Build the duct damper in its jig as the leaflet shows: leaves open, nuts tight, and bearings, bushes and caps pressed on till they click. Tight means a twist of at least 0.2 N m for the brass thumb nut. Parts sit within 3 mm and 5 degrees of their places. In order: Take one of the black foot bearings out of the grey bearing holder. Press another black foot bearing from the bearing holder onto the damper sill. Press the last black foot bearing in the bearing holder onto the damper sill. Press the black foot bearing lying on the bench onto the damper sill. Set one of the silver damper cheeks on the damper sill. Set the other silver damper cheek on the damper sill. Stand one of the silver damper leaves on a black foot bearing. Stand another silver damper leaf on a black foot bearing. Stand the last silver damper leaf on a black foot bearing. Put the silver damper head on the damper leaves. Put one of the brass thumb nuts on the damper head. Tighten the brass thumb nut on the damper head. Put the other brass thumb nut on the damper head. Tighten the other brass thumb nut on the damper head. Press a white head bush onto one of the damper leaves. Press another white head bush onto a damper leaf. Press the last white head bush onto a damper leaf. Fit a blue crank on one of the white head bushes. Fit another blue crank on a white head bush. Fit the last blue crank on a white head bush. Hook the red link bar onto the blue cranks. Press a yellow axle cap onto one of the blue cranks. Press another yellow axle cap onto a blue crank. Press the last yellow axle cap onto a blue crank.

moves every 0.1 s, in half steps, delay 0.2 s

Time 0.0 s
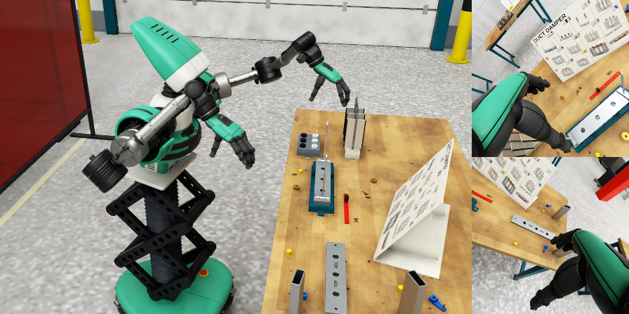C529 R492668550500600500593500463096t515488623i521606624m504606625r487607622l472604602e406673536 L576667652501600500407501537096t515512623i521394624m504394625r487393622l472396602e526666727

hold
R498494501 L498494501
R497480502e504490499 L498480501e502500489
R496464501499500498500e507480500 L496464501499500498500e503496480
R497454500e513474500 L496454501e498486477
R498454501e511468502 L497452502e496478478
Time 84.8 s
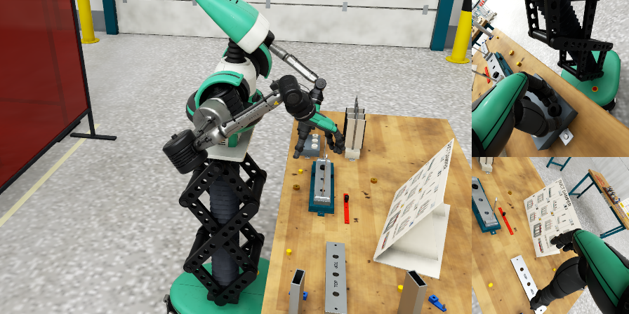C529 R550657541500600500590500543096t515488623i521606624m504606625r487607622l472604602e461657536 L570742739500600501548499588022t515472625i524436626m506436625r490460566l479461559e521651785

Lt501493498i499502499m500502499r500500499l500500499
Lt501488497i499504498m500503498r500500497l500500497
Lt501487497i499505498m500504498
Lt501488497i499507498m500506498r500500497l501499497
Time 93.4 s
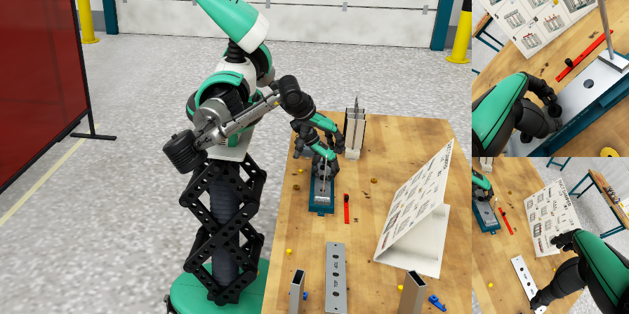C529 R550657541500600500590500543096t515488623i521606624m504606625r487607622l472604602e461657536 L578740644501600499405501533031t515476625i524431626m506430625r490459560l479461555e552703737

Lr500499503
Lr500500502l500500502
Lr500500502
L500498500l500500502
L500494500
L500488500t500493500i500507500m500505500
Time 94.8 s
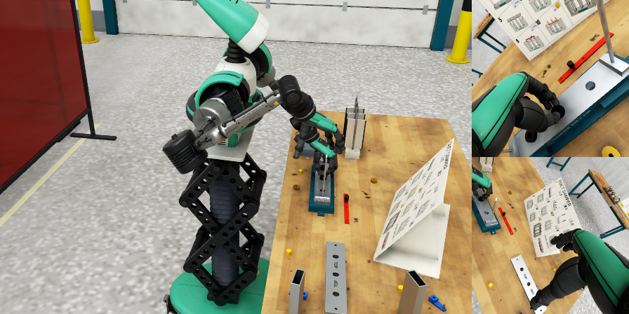C529 R550657541500600500590500543096t515488623i521606624m504606625r487607622l472604602e461657536 L577737644501600500405501533005t515464624i524446626m506442625r490459566l478461560e553703737

Lt500496500i500501500m500505500
Lt500496498i500502499m500502499l501500499
Lt500495498i499503499m500502499r500500498l501499498
L500500500r500500497l501500497
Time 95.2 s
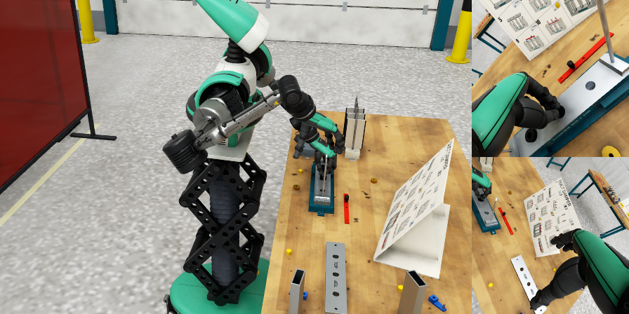C529 R550657541500600500590500543096t515488623i521606624m504606625r487607622l472604602e461657536 L577737644501600500405501533000t515459624i524449625m506448625r490459566l479461559e553703737

L500504500r500500497
L500510500r500500497l500500498e502498503
L500514500l500499498
L501518502
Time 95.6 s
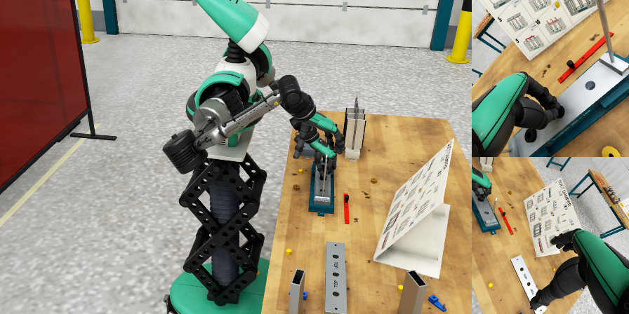C529 R550657541500600500590500543096t515488623i521606624m504606625r487607622l472604602e461657536 L577737644502600500405502533000t515459624i523450625m506448625r490459562l479461556e553703737

L501524502
L501528502
L501532502
Li500501499
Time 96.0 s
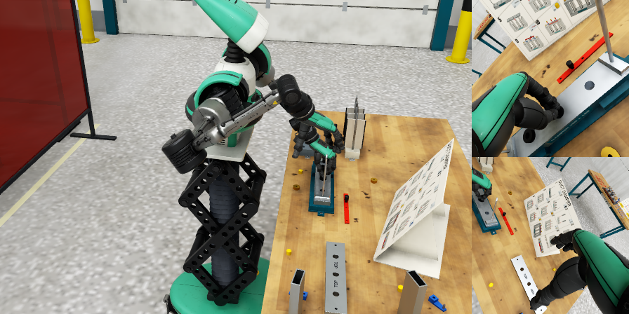C529 R549657541501600500590499543096t515488623i521606624m504606625r487607622l472604602e461657536 L577738644502600499406502533000t514459624i523450625m506448625r490459561l479460555e553703737

L501526502t501500500i500498500m500498500r500500502l500500502
L501518502t501503501i500494501m500496501l500501504
L502506503t501504501i501494501m500496501r500500502l500501504
L502496503t502505501i501494501r500500502l500500502
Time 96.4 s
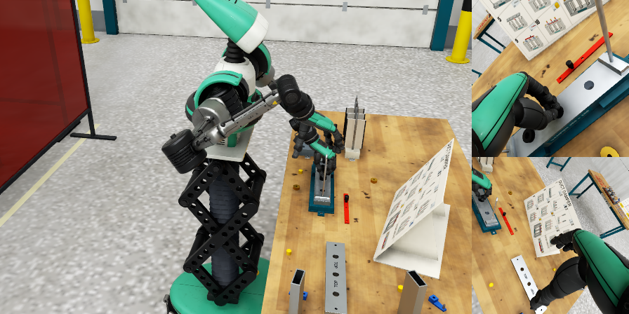C529 R550657541500600500590500543096t515488623i521606624m504606625r487607622l472604602e461657536 L577738643501600499406501533000t514459624i523449625m506446625r490459563l479461558e553703737

L501490502t501506501i501494500m500497500r500500502l500500501
L500488500i500496500m500499500r500500502
Lt499500500i500499500
L500496500t500499500i500501500
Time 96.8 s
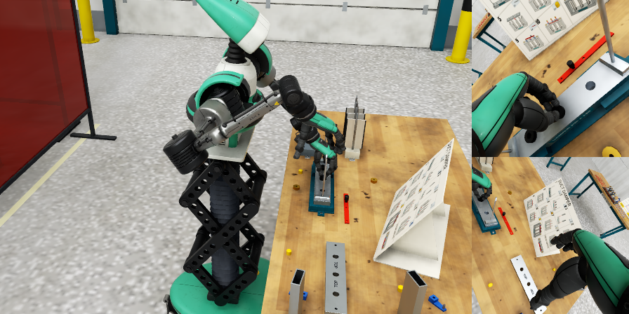C529 R550657541500600500590500543096t515488623i521606624m504606625r487607622l472604602e462657536 L578736644501600500405501533007t515464625i524442625m506443625r490459565l478461560e553703737

L500498500
hold
L500496500
L500490500
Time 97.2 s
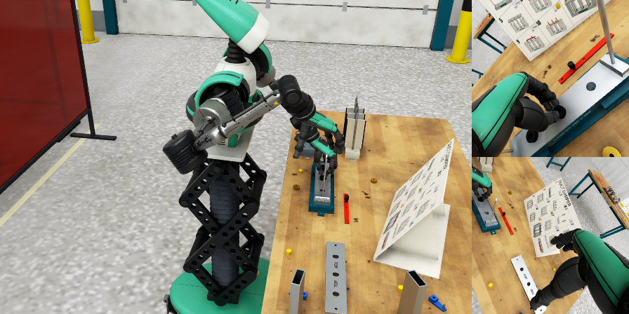C529 R550657541500600500590500543096t515488623i521606624m504606625r487607622l472604602e461657536 L578736644501600500405501533005t515463625i524443625m506443625r490459566l478461560e553703737

L500484500
L498482501
L500486500
hold
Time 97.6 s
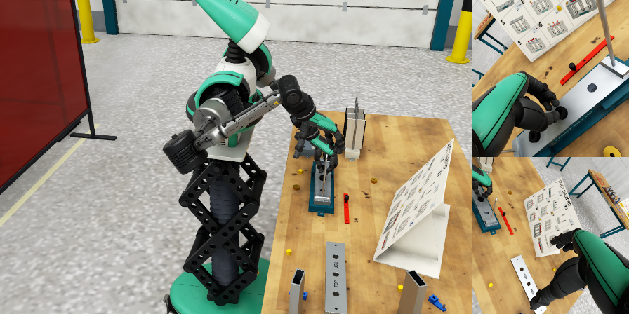C529 R550657541500600500590500543096t515488623i521606624m504606625r487607622l472604602e461657536 L577733644501600500405501533005t515463625i524443625m506443625r490459566l478461560e554702736

L500498500
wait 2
Lt500501500i500498501m500501500
Lt500511502i500486503m499506494
Lt499528503i497469503m499516475
Lt500541500i494460499m499514459
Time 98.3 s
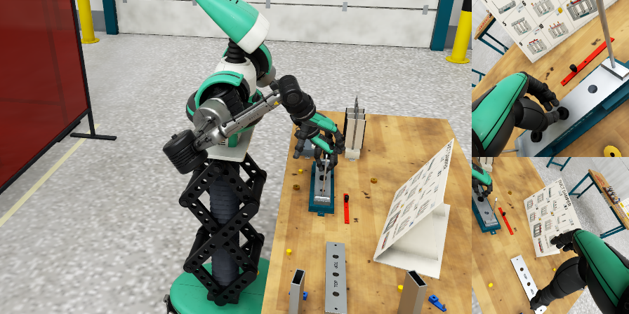C529 R550657541500600500590500543096t515488623i521606624m504606625r487607622l472604602e461657536 L577732644501600500405501533006t515464625i524442626m506444625r490459566l478461560e554702736

Lt501536496i495467495m501504461
Li494483495m501498479
hold
Lm500499497
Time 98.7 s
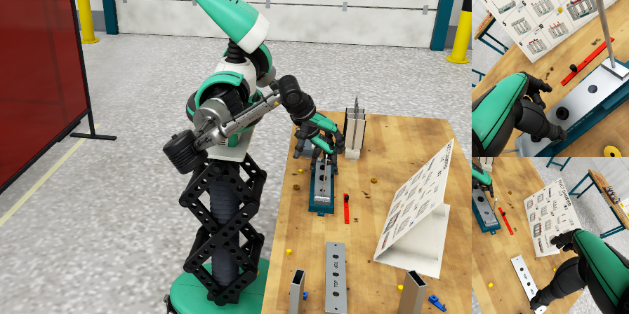C529 R550657541500600500590500543096t515488623i521606624m504606625r487607622l472604602e461657536 L577732644501600500405501533063t515506625i519399626m506458579r490459566l478461560e554702736

hold
Lt500501500m500499498
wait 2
L502490506498500501500t500495501i500505500
L503476510t500489501i500510500
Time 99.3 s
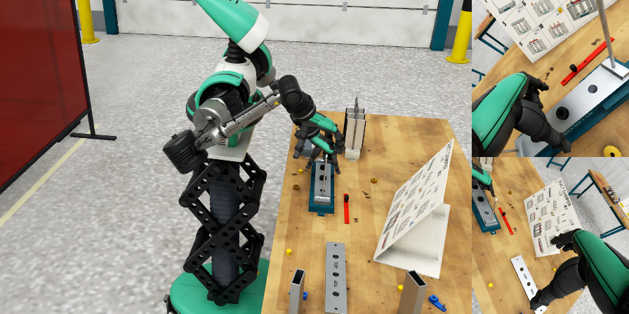C529 R550657541500600500590500543096t515488623i521606624m504606625r487607622l472604602e461657536 L577732644501600500405501533070t515512623i515398625m506456574r490459566l478461560e554702736

L504456519496500501500t500486501i500509499e510480520
L508436527492500503500t500490500i500506499
L511416534491500504500t499491499i499507499
L513400540489500506500t499489500i499512500
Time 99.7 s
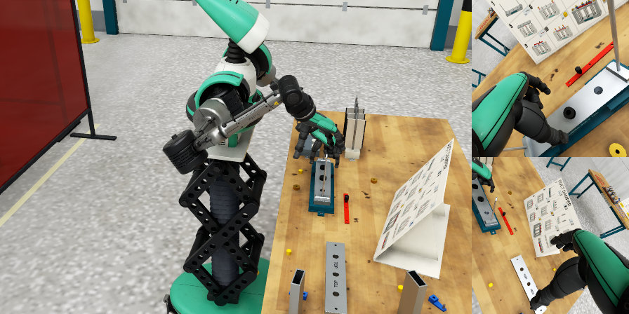C529 R550657541500600500590500543096t515488623i521606624m504606625r487607622l472604602e461657536 L578723647500600496405501532050t516498625i515410625m506456574r490459566l478461560e556699740

L512394543488500504500t500489500i500512500
L511392544488502504500t500489500i500512500
L512392546489502506500t500490500i500505500e511456532
L514392545489500506500t500496500i500502500
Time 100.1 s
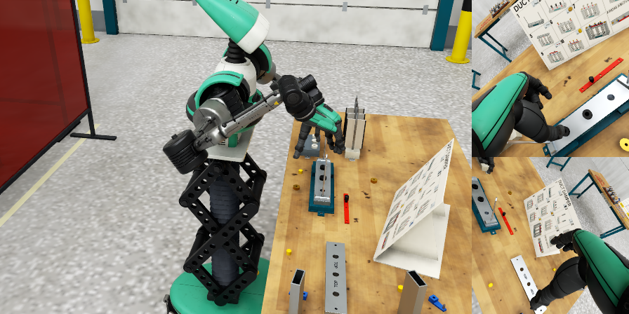C529 R550657541500600500590500543096t515488623i521606624m504606625r487607622l472604602e461657536 L581701656497599488406502533030t515485625i515424625m506456574r490459566l478461560e557692747

L515394546489500506500i501506499m500500499r500500499l501500499
L516402551489502506500t501500500i500503500m500500501r500501500l501500500e502444543
L518420564489502506500t500499500i500501500m500500501e481444562
L521438574488500504500t500495499i500502500m500500498r500500499l500500499
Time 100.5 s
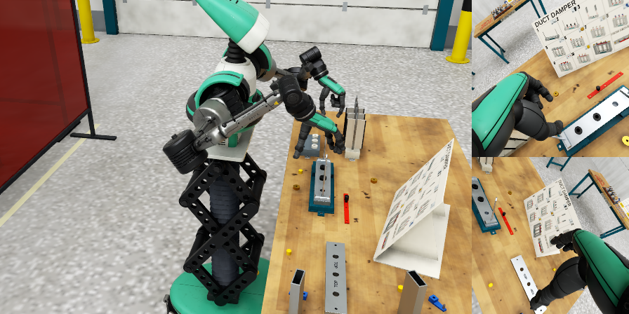C529 R550657541500600500590500543096t515488623i521606624m504606625r487607622l472604602e461658536 L583679666494598480406501533023t515481625i515430625m506457574r490460565l479461559e559681754

L525462589486500505500t500499500i500501500m500500499r500500501l499500500
L527482602488500507500t500496499i500504499m500500499r500500499l500500499
L529492608489500506500t500499500i500499500m500500501r500500501l500500501e399488576
L530498610488500504500e410510547
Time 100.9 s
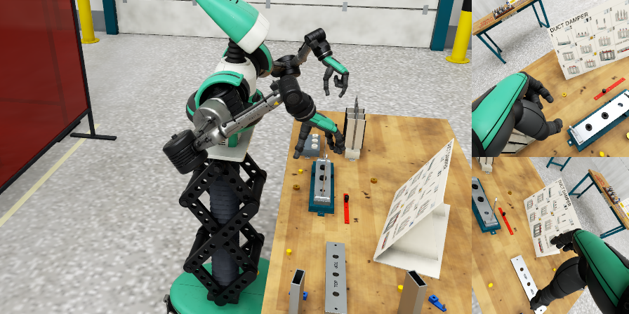C529 R550657541500600500590500543096t515488623i521606624m504606625r487607622l472604602e461657536 L588670684490595471406501534020t515478624i515431625m506457573r490460566l478461559e545676771

L531500612488500504500e433538518
L531502614489500506500e456554495
L532500616491502504500
L532502616491502504500
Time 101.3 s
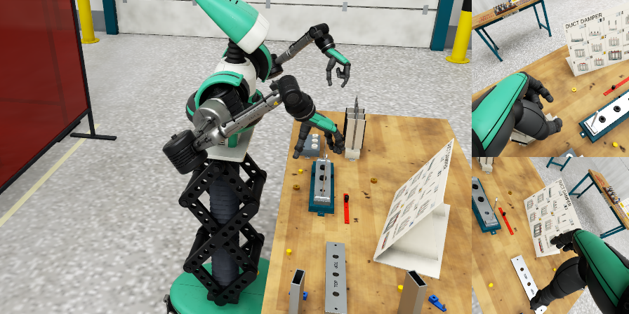C529 R550657541500600500590500543096t515488623i521606624m504606625r487607622l472604602e461658536 L594670708487592463406501534019t515477624i516429625m506457574r490460566l478461560e529682776

L531504614489500506500
L529508611489500506500
L526522601489500506500
L525540589491500504500
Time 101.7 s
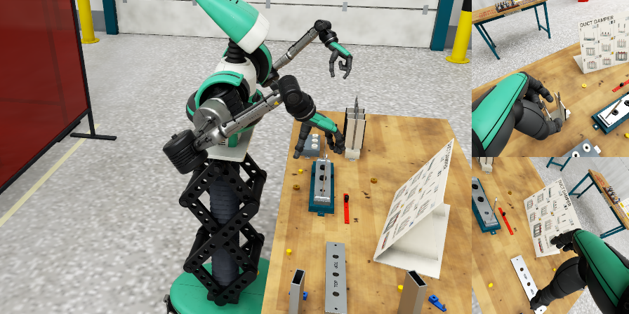C529 R550657541500600500590500543096t515488623i521606624m504606625r487607622l472604602e461657536 L600670732484588455406501535019t515477624i516429625m506457574r490460566l478461560e526687775

L521562574491500504500
L517582560489502506500
L514598549490502507500
L512606546489500506500
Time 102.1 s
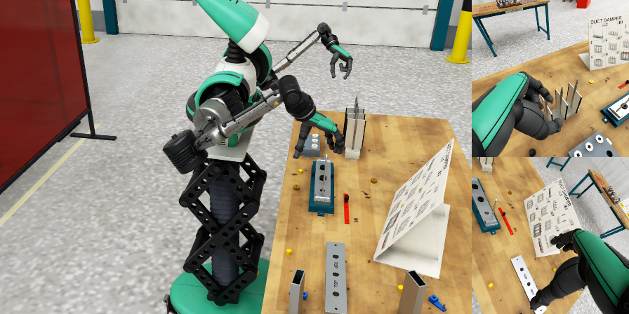C529 R550657541500600500590500543096t515488623i521606624m504606625r487607622l472604602e461657536 L604682748481583448406501535019t515477624i516429625m506457574r490460566l478461560e524692772

L511610544491500504500
L512612543491500504500
L512610543491500504500
L511608542489500506500
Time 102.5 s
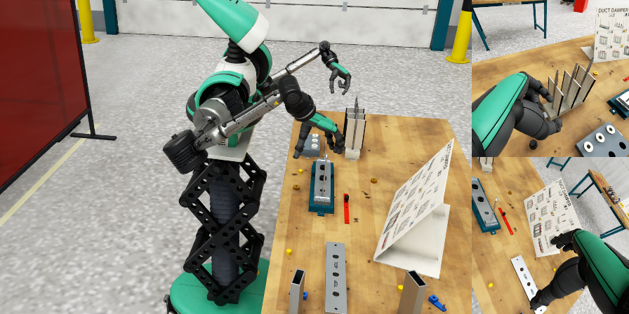C529 R550657541500600500590500543096t515488623i521606624m504606625r487607622l472604602e461657536 L607705758477578441407500536019t515477624i516429625m506457574r490460566l478461560e523698769

L510606540491500504500
L509602536492500503500
L508588527494500502500
L504570519
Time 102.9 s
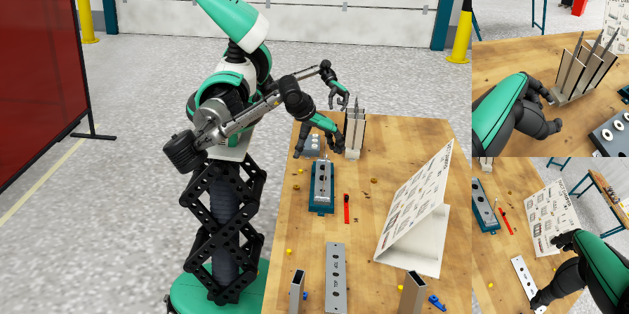C529 R550657541500600500590500543096t515488623i521606624m504606625r487607622l472604602e461657536 L609728766474572435407500536019t515477624i516429625m506457574r490460566l478461560e528698766

L503548510500500500500
L501528504
L500512500
hold
